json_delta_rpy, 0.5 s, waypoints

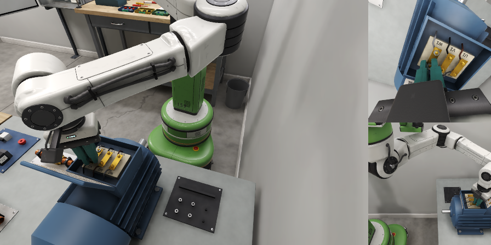R 767 78 259, 0 0 -100, -65 76 0, 9. Base. Camera 928 402 664, -64 -27 -71, -39 92 0

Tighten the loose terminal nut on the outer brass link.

{"arm": {"position": {"x": 0.2, "y": 0.1, "z": 0.7}, "rotation": {"roll": 0.0, "pitch": 0.0, "yaw": -44.1}, "grip": 0.00}, "base": {"forward": 0.0, "left": 0.1, "turn_left": 0.0}}
